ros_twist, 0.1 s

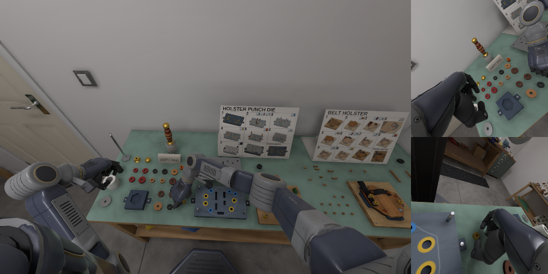R 369 124 14, 0 -1 -100, -76 65 0, 15, tips 17 26 106, 17 68 108, 7 44 74, -10 40 66, -22 39 60. L 361 371 232, 0 0 -100, -98 18 0, 11, tips 18 -28 106, 18 -65 108, 6 -43 74, -10 -40 66, -22 -39 60. Base. Head 3 48. Camera 112 6 769, 67 3 -74, 5 -100 0

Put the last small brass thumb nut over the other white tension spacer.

right_twist: {linear: {x: -0.001, y: 0.000, z: -0.047}, angular: {x: 0.00, y: 0.00, z: 0.00}}
right_gripper: {position: 0.015}
right_thumb: {thumb_x: 0.000, thumb_y: 0.000, thumb_z: 0.000}
right_index: {index_x: 0.000, index_y: 0.000, index_z: 0.000}
right_middle: {middle_x: 0.000, middle_y: 0.000, middle_z: 0.000}
right_ring: {ring_x: 0.000, ring_y: 0.000, ring_z: 0.000}
right_little: {little_x: 0.000, little_y: 0.000, little_z: 0.000}
left_twist: {linear: {x: 0.000, y: 0.000, z: 0.000}, angular: {x: 0.00, y: 0.00, z: 0.00}}
left_gripper: {position: 0.011}
left_thumb: {thumb_x: 0.000, thumb_y: 0.000, thumb_z: 0.000}
left_index: {index_x: 0.000, index_y: 0.000, index_z: 0.000}
left_middle: {middle_x: 0.000, middle_y: 0.000, middle_z: 0.000}
left_ring: {ring_x: 0.000, ring_y: 0.000, ring_z: 0.000}
left_little: {little_x: 0.000, little_y: 0.000, little_z: 0.000}
cmd_vel: {linear: {x: 0.000, y: 0.000}, angular: {z: 0.00}}
head: {pan: 0.00, tilt: 0.00}
